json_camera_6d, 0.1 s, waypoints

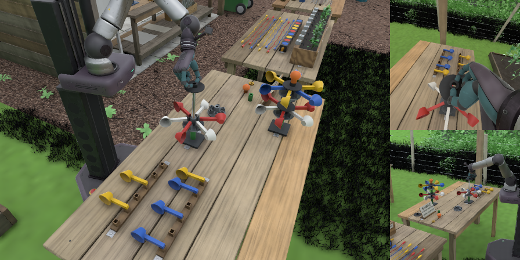R -4 -167 1007, 35 86 37, -60 51 -62, 11, tips 18 28 107, 18 63 108, 7 45 63, -10 42 56, -22 42 51. Base. Camera 827, 2 -75 -66
{"arm": {"position": [-0.004, -0.167, 1.007], "rotation": [0.721, 0.004, -0.693, -0.598, 0.509, -0.619], "gripper": 0.011, "thumb": [0.018, 0.028, 0.107], "index": [0.018, 0.063, 0.108], "middle": [0.007, 0.045, 0.063], "ring": [-0.010, 0.042, 0.056], "little": [-0.022, 0.042, 0.051]}, "base": [0.000, 0.000, 0.000]}

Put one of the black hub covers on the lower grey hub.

{"arm": {"position": [-0.005, -0.156, 1.016], "rotation": [0.718, 0.000, -0.696, -0.603, 0.498, -0.623], "gripper": 0.000, "thumb": [0.018, 0.032, 0.104], "index": [0.019, 0.057, 0.106], "middle": [0.007, 0.045, 0.063], "ring": [-0.009, 0.041, 0.058], "little": [-0.022, 0.042, 0.051]}, "base": [0.000, 0.000, 0.000]}
